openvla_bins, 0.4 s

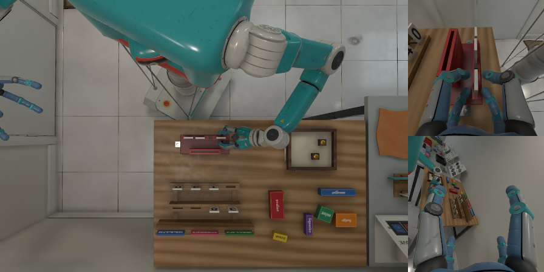R -430 -58 597, 81 57 14, -58 81 9, 126, tips 0 -73 123, 72 0 123, 0 72 123, -72 0 123. L 73 8 980, -79 1 61, -43 -73 -54, 34, tips 0 24 123, 23 0 123, 0 -24 123, -23 0 123. Base. Camera 1048, 0 -1 -100

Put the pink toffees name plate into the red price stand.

128 128 128 128 128 128 255 128 128 128 128 128 128 128 128 128 128 128 128 127 142 74 130 128 128 66 128 127 128 128 128 128 128 128 128 128 128 127 128 128 128
